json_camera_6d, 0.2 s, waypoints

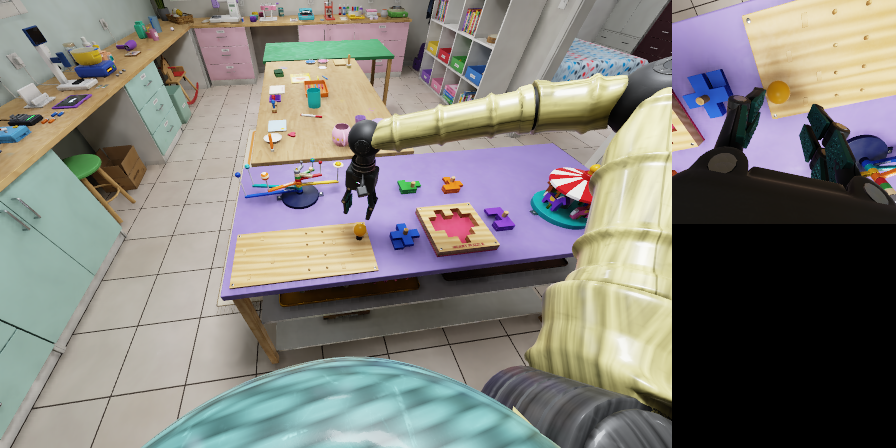R 70 -49 794, -1 68 74, -93 -27 24, 58. Base. Camera 678, 0 -68 -73
{"arm": {"position": [0.070, -0.049, 0.794], "rotation": [-0.362, 0.684, -0.633, -0.932, -0.271, 0.240], "gripper": 0.058}, "base": [0.000, 0.000, 0.000]}

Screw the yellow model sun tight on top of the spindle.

{"arm": {"position": [0.079, -0.034, 0.799], "rotation": [-0.362, 0.681, -0.636, -0.932, -0.267, 0.244], "gripper": 0.058}, "base": [0.000, 0.000, 0.000]}
